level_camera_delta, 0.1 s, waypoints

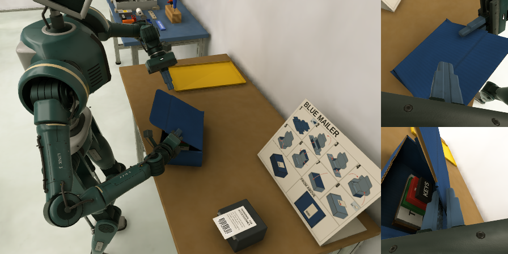R -14 779 856, 33 18 93, 50 -87 -1, 8. L -48 661 994, 40 74 -53, -87 13 -48, 0. Base. Camera 1763, 3 66 75, 100 -4 0

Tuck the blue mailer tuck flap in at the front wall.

R501500500502500500492 L479510458511479512501 B500500500
